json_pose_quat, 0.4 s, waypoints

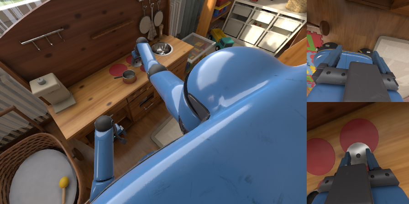R 755 -542 542, 49 -9 -87, -17 -99 0, 48. L 386 -57 453, 0 0 -100, 0 -100 0, 94. Camera 80 -51 1181, 39 -39 -83, -71 -70 0
{"right": {"position": [0.755, -0.542, 0.542], "rotation": [0.022, 0.962, -0.084, 0.258], "gripper": 0.048}, "left": {"position": [0.386, -0.057, 0.453], "rotation": [0.000, -1.000, 0.000, 0.000], "gripper": 0.094}}

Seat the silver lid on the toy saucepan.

{"right": {"position": [0.756, -0.542, 0.537], "rotation": [0.023, 0.962, -0.084, 0.258], "gripper": 0.008}}
